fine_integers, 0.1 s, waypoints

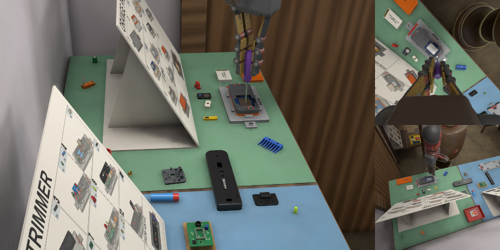R 373 -341 930, 0 1 -100, -56 83 1, 14. Base. Camera 839 571 1418, -29 -80 -53, -94 33 2
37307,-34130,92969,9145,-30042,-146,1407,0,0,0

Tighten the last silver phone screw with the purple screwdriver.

37695,-34328,92767,22445,-21986,-136,503,-4,-9,-5
